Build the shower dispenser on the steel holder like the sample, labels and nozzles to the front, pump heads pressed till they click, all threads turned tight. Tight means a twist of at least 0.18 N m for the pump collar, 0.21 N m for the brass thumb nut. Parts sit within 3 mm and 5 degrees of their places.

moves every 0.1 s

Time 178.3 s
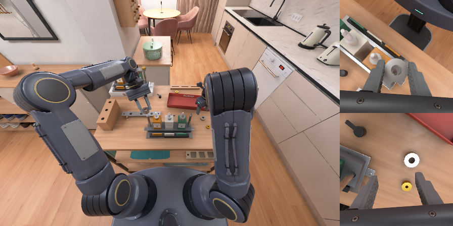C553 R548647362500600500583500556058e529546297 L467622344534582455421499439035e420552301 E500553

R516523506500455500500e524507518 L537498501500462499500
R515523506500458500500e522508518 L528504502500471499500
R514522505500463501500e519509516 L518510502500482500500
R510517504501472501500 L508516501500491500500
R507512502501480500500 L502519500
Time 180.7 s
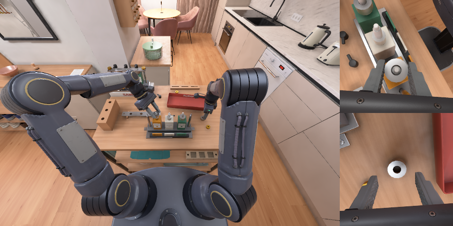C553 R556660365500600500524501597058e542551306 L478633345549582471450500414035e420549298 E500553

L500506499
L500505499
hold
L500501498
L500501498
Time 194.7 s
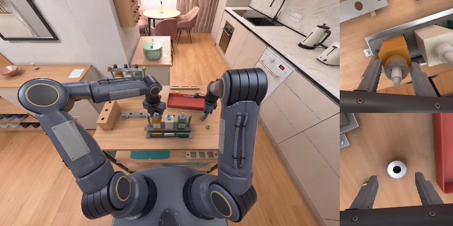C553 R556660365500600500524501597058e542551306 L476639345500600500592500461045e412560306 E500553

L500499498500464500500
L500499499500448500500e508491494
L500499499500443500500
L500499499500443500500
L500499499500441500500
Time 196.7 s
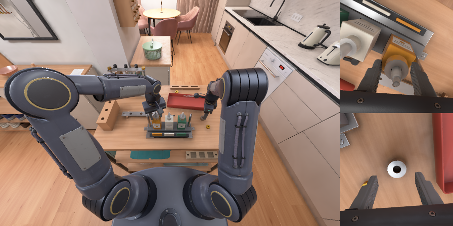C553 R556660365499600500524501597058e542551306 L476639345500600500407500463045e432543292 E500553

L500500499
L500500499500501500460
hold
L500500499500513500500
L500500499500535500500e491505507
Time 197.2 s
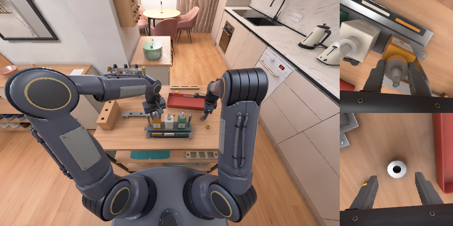C553 R556660365499600500524501597058e542551306 L476639345500600500405500469035e432543292 E500553

L500500499500551500500
L499500499500554500500
L500500498500556500500
L500500498500556500500
L500500499500556500500
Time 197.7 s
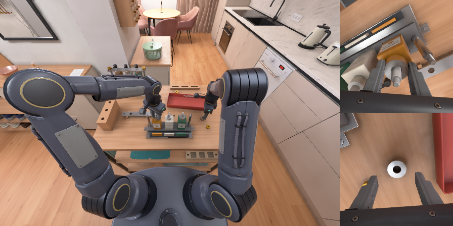C553 R556660365499600500524501597058e542551306 L476639345500600500423500564035e426546296 E500553

L500500499499557500500
L500500499500556500500
L500500498500555500500
L500500498500555500500e488511509
L500500499499556500500
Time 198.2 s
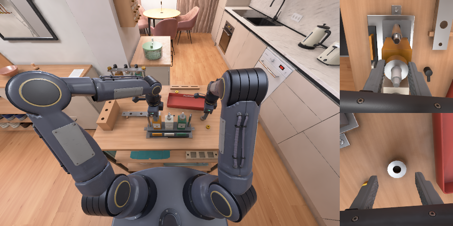C553 R556660365499600500524501597058e542551306 L476639345499600501519500598035e421550299 E500553

L500500499499555500500
L500500498500555500500
L500500498500556500500
L500500498499556500500
L500500499499550500500
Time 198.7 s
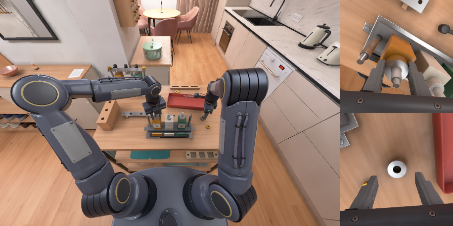C553 R556660365499600500524501597058e542551306 L476639345500600500595500532035e415555303 E500553

L500500499499540500500
L500500499500533500500e492511508
L499500498500532500500
L499500499500526500500
L499500499500515500500
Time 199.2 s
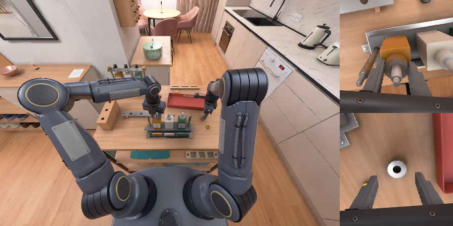C553 R556660365499600500524501597058e542551306 L476640345500600500596500471035e412560306 E500553

L500500499
hold
hold
L500500499500501500510
hold
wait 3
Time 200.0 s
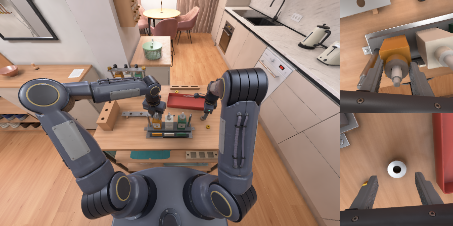C553 R556660365499600500524501597058e542551306 L476640345500600500595500468045e412560307 E500553

hold
hold
hold
R500508499 L500491499
R500517500 L500482499
R500521500 L500476499
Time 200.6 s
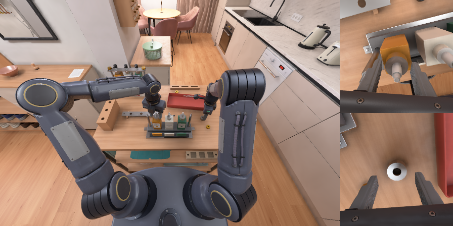C553 R556664365500600499524501597058e542553308 L476636345500600500594500467045e412559305 E500553

R500522500501500499500 L500474499
R500518499 L500478498
R499513498 L500482499
R500506498 L500490499
hold
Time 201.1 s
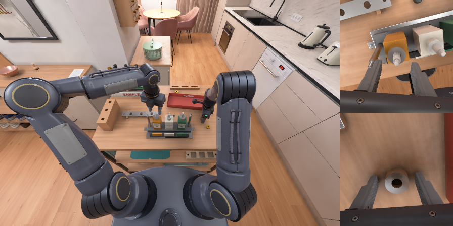C553 R556672365500600500524500597058e542557313 L476626345500600500594500467045e412556302 E500553

hold
R500499499500500500469
hold
hold
hold
hold
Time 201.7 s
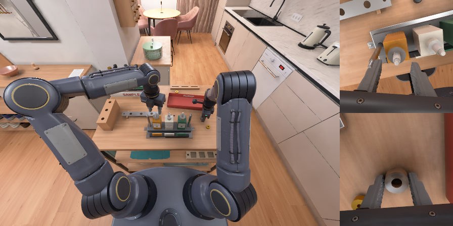C553 R556672365500600500524500597035e542557313 L476626345500600500594500467045e412556302 E500553

hold
hold
hold
R495493502500496501500 L495498504501491500513
R488485505500491501490 L489496509501481501500
R478479508500483500500 L483498514500472500500
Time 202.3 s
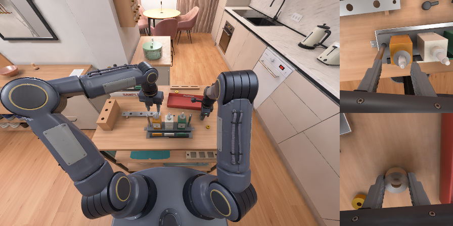C553 R553668367500600500515500599035e542556311 L473625348499600500599501485052e412555301 E500553

R469475510500475500500e489494493 L479501518500464500500
R462470511500469500500 L475509521500458500500
R458467510500465500500 L474516522501457500500
R456464506500462500500 L473522522501455500500
R456464501500460500500 L474525522500455500500e497510510
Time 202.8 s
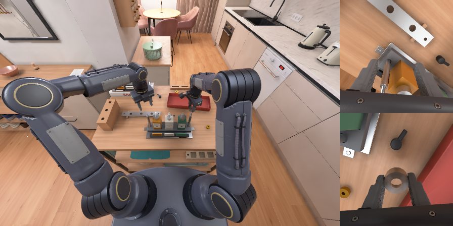C553 R531651372500600500452500588035e538552306 L459633360500600500579500562058e412555301 E500553

R457463494500458501500 L474529523500455500500
R458463488500457501500 L473531523501455500500
R461464481500458500500e498488482 L476530521501459500500
R462463475500457500500e499487480 L479529518501463500500
R464466468500458500500e504487479 L484524514501471500500
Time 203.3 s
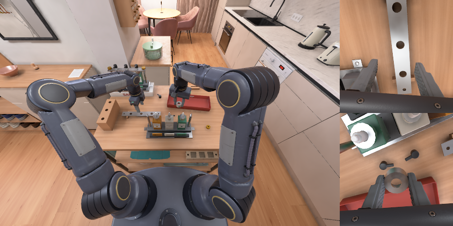C553 R509631363500600500403500526035e538545297 L447650372500600500514500599058e411562308 E500553

R469472464500460501500e506488480 L490516509500480500500
R473479462500463501500 L495509504500489500500
R479488465500469500500
R485498473500477500500
R491508484499486500500
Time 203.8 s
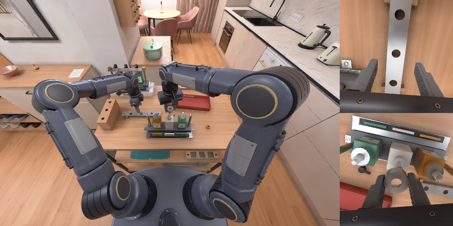C553 R496625346500600500405500468035e541539287 L444654374500600500500500600058e411564310 E500553

R496516492
R500518497500499500500
R501512499
hold
hold
hold
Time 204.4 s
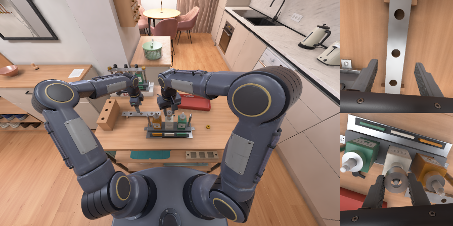C553 R496631345500600500406500466035e540540289 L444653374500600500500500600058e411564310 E500553

R501504498
R501509498
hold
R501501499
R501499498
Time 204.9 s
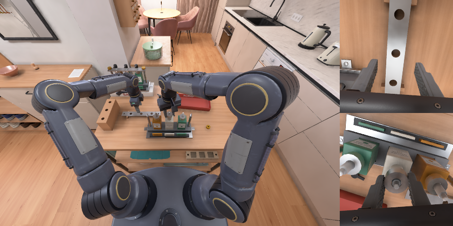C553 R496633345500600500406500466035e540541289 L444654374500600500500500600058e411564310 E500553

hold
hold
hold
R500503499
R500506499
R501506499
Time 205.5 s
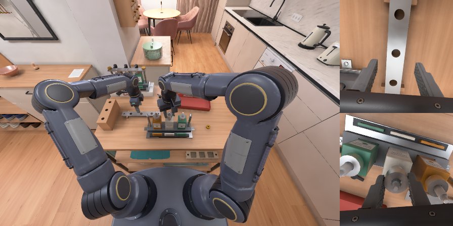C553 R496635345500600500406500466035e539541290 L444653374500600500500500600058e411564310 E500553

R501504499500500501500
R501502499
R501501499
R500502499
R500503499
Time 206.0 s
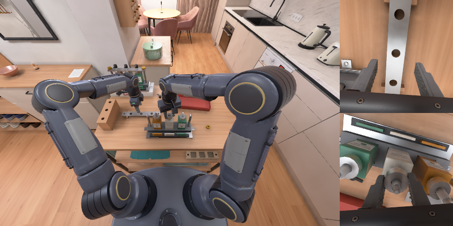C553 R496637345499600500406499466035e539541291 L444653374500600500500500600058e411564310 E500553

hold
hold
R501500500
R501498500
hold
hold
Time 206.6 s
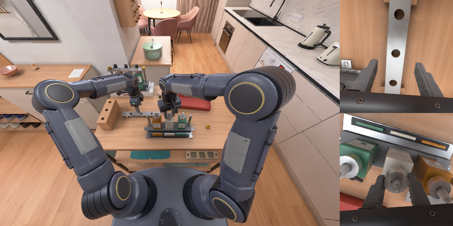C553 R496636345499600500406499466035e539541291 L444654374500600500500500600058e411564310 E500553

R501501499
R501503499
hold
hold
hold
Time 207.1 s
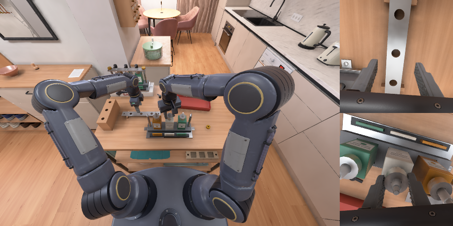C553 R496637345499600500406499466035e539541291 L444653374500600500500500600058e411564310 E500553

R501500499
R501501499
hold
R501500499500504500500
R501500499500524500500e490499496
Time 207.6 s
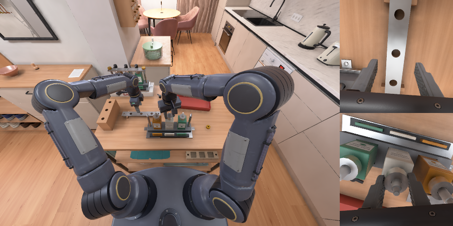C553 R496638345499600500404499472035e539541291 L444653374500600500500500600058e411564310 E500553

R500501498500546500500
R500501498500556500500 L500499499
R500501498500558500500
R500501498500559500500e481500491
R500501499500559501500
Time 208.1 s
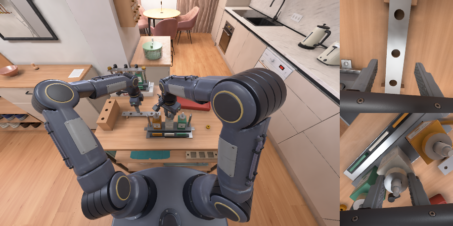C553 R496638345500600500428500570035e531540286 L444654374500600500500500600058e411564310 E500553

R500501499500557501500e480501492
R500501499500558500500
R499501499500558500500
R500501499500557501500e479504491
R500501499500557501500
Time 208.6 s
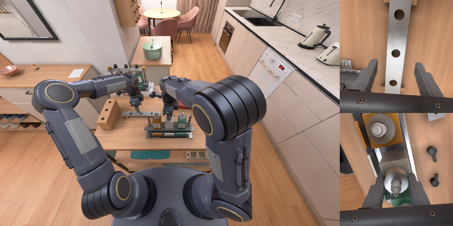C553 R496638346499600500529500596035e520541281 L444654375500600500500500600058e411564310 E500553

R500501499500558500500
R500501499500557500500e476508492
R500501499500558500500
R500501499500559500500
R500501500500558501500e475511493
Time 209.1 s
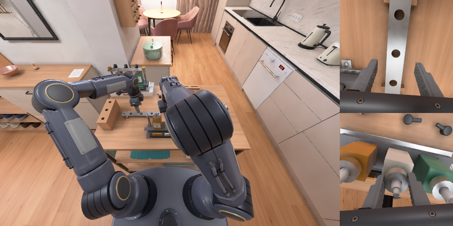C553 R496638346500600500598500519035e508545276 L444653375500600500500500600058e411564310 E500553

R500501500500557501500
R500501499500559500500
R500501499500557501500e476516494
R500501499500557501500
R500501500500558500500
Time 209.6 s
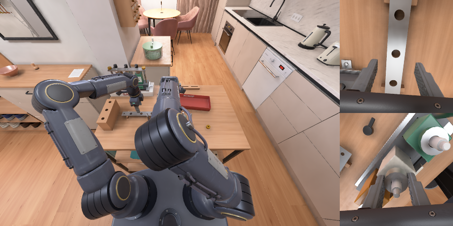C553 R496638346500600500561500421035e495552272 L444653375500600500500500600058e411564310 E500553

R500501500500557500500e478518497
R501501499501557500500
R501501499501558500500e479520497
R501501500500558501500
R501501500500553500500
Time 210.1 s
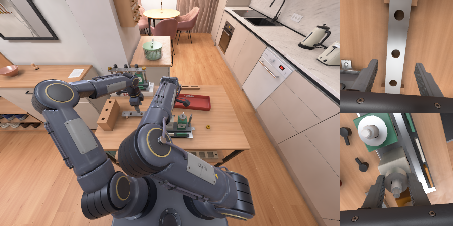C553 R496639346499600500459500409035e484562270 L444654375500600500500500600058e411564310 E500553

R501501499500534500500e489514500
hold
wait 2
R501501499500500500510
hold
hold
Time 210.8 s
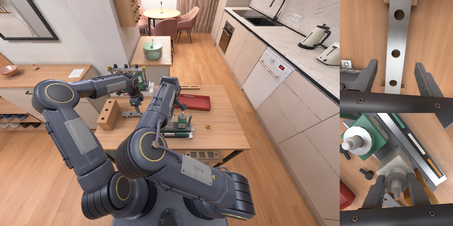C553 R496639346500600500442500419035e481566270 L444653375500600500500500600058e411564310 E500553

hold
hold
R501499499
R501499499500487500500
R501499499500463500500
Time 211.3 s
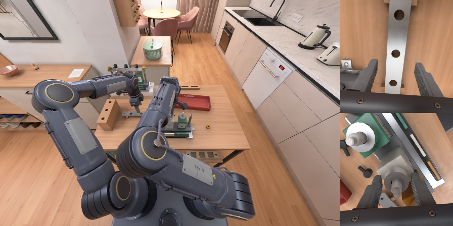C553 R496639346500600500455500411045e482565270 L444653374500600500500500600058e411564310 E500553

R501499499500447501500e516482503
R501499499500442501500
R501499499501442500500
R501499499501442500500e519483504
R501499498500443500500
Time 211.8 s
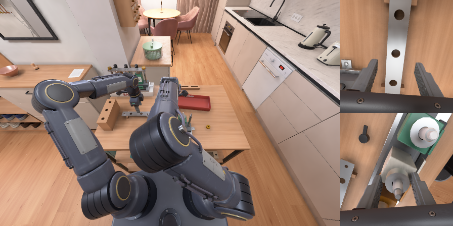C553 R496639346500600500558500419045e492555271 L444653374500600500500500600058e411564310 E500553

R501499499500443500500
R501499499500441500500e522485507
R502499499500442500500
R501499499500442500500
R501499499501442500500e522490508
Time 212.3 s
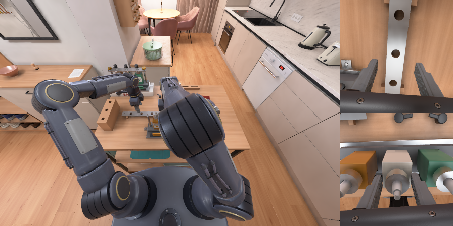C553 R496639346500600500599500515045e505546275 L444654374500600500500500600058e411564310 E500553

R501499499501442500500
R501499498500441500500
R501499499500442500500e522493511
R501499499500441500500
R501499499500456500460
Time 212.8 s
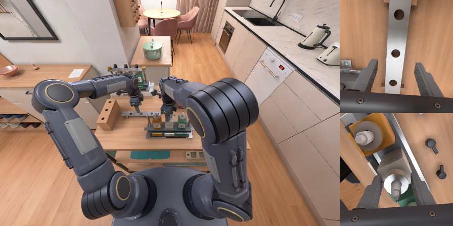C553 R496639346500600500532500595045e518542280 L444654374500600500500500600058e411564310 E500553

R501499499500479500460
R501499499500495500460
R500499499500500500460
R501499499500501500490
R501499499500501501490
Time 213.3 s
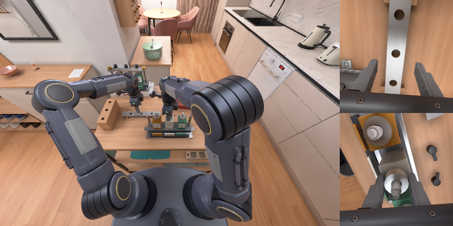C553 R496638346500600500522500597035e520541281 L444654374500600500500500600058e411564310 E500553

R501500499500513501490e493502497
R500500499500534500500
R500500499500550500500
R500500499500555500500e478507491
R501500498500555500500
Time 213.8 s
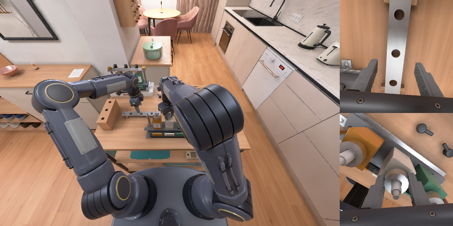C553 R496638346500600500583500555035e512543278 L444653374500600500500500600058e411564310 E500553

R500500498500555500500
R500500499500554501500e477510494
R500500499500555501500
R500500499500555501500
R500500499500554501500e478515495
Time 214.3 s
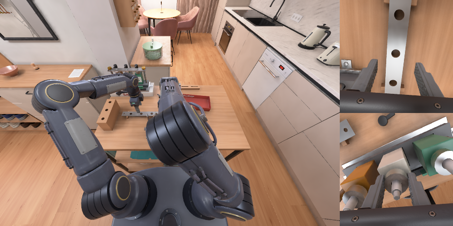C553 R496639346500600500590500457035e500549273 L444654374500600500500500600058e411564310 E500553

R500500499500555501500
R500500499500555501500
R500500499500556501500e479517497
R500500499500555501500
R501500499500555500500
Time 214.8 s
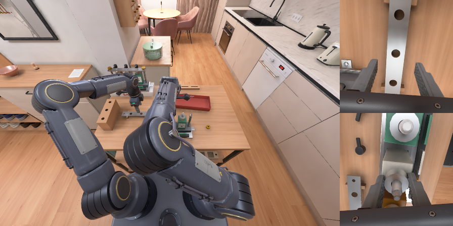C553 R496639346500600499509500400035e488558271 L444653375500600500500500600058e411564310 E500553

R501500499500555500500e481519498
R501500499500555500500
R501500499500555500500
R501500499500554500500e485520500
R501500499500554500500
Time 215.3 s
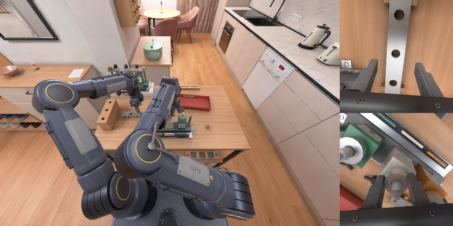C553 R496639346500600500419500442035e479568270 L444654374500600500500500600058e411564310 E500553

R501500499500542500500
R501500499500521500500
hold
hold
R501500499500500500510
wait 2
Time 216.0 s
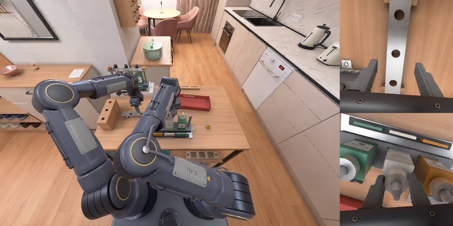C553 R496639346500600500405500468035e477572270 L444654375500600500500500600058e411564310 E500553

hold
hold
hold
R501499499500496501500
R501499499500475501500e505494501
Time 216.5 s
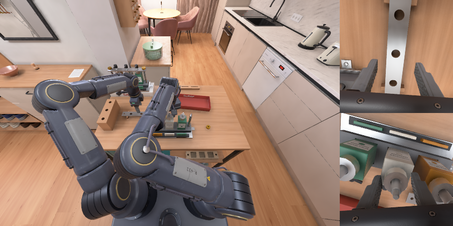C553 R496639346500600500406500465045e477571270 L444654374500600500500500600058e411564310 E500553

R502500499500453500500
R501499499500443500500
R501499499501441500500e515481501
R501499499501441500500
R501499498500443500500
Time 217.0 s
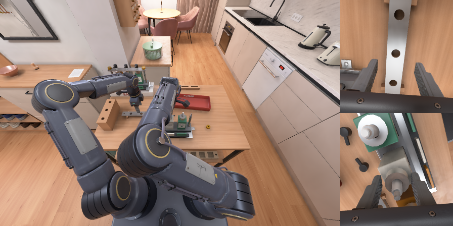C553 R496639346500600500480500402045e485562270 L444653374500600500500500600058e411564310 E500553

R501499499500443500500e517482504
R501499499500441500500
R501499499500441500500
R501499499500441501500e521484506
R501499499500441500500
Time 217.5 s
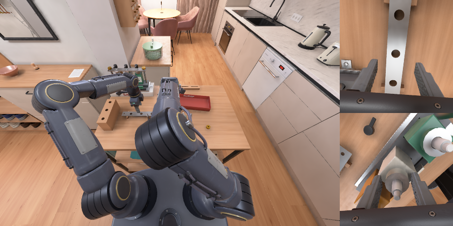C553 R496639346499600500578500437045e496552273 L444654374500600500500500600058e411564310 E500553

R501500499501442500500
R501499499501443500500e523487508
R501499498500442500500
R501499498500442500500e522491510
R501499499500446500460
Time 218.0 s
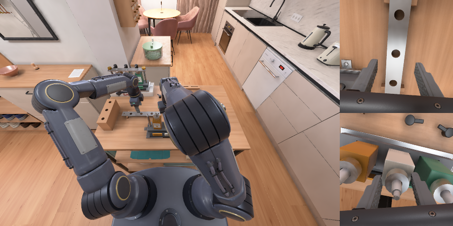C553 R496639346500600500591500541045e508545277 L444654374500600500500500600058e411564310 E500553

R501500499500467500460
R501500499500488500460
hold
hold
R501499499500500500465
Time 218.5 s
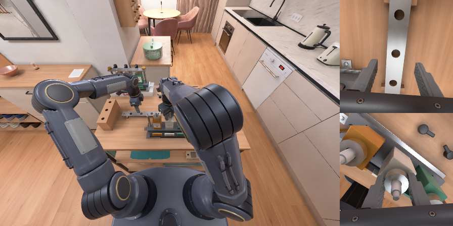C553 R496639346500600500575500566035e512544278 L444653374500600500500500600058e411564310 E500553

R501499499500504500500
R501499499500522500500
R501499499500541500500e482507494
R500499499500550500500
R500499499500551500500
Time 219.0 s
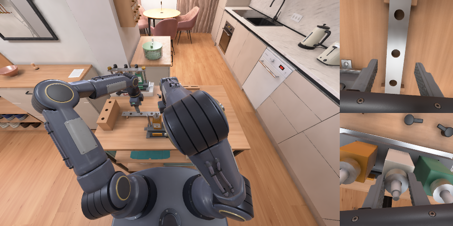C553 R496639346500600500598500521034e506546276 L444654374500600500500500600058e411564310 E500553

R500499499500552501500e478512493
R500499499500551501500
R500499499500551500500
R501499499500552500500e479514495
R501499499500551500500
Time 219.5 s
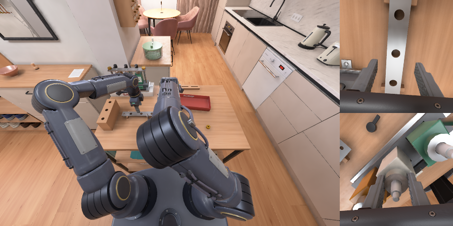C553 R496640346500600500572500430034e494553272 L444653374500600500500500600058e411564310 E500553

R501499499501550500500
R501499499501551500500e482517496
R501499499500552501500
R501499499500551500500e483518499
R501499499500551500500
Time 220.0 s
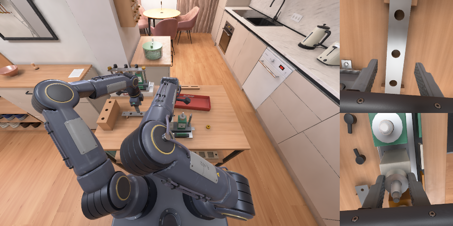C553 R496640346500600499483499401034e485562271 L444653374500600500500500600058e411564310 E500553

R501500499501543500500
R501500499500535500500e489514500
R501500499500532500500
R501500499500530500500
R502500499500521500500
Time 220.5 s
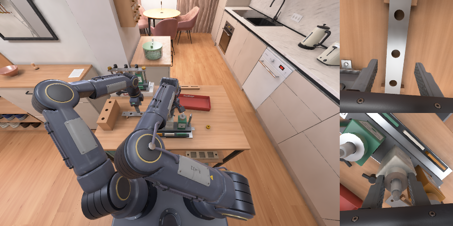C553 R496640346500600501426500433035e479568270 L444654374500600500500500600058e411564310 E500553

hold
hold
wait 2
R501499499500502500510
hold
hold
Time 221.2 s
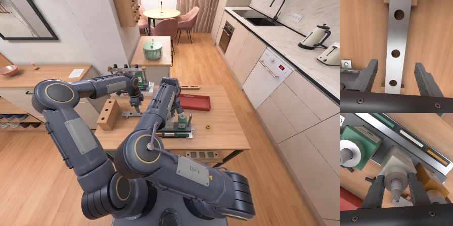C553 R496640346500600500421500438043e479569270 L444654374500600500500500600058e411564310 E500553

hold
hold
hold
R501492498 L501510499
R501483498 L501522499
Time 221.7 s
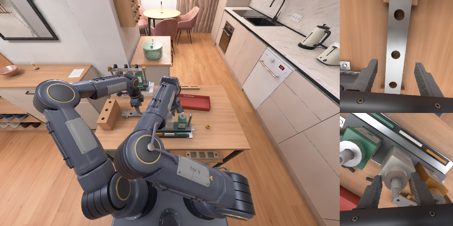C553 R496637346500600500420500439045e479568270 L444657374500600500500500600058e411565311 E500553

R501477499 L501528498
R501474499e505494500 L500529498500500501500
R501477499499500500500 L500524499
R501483499 L501517499
R502490499 L501508499
